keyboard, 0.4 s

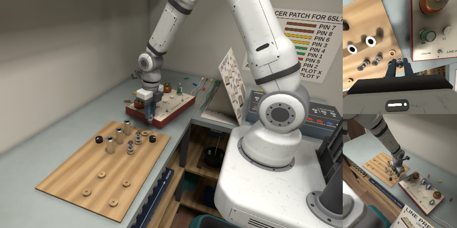R -59 444 710, 0 100 0, 57 0 82, 20. Base. Camera 537, 3 52 85, 100 -6 0

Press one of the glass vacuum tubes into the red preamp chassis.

> d42 r23 w71 e11 x10
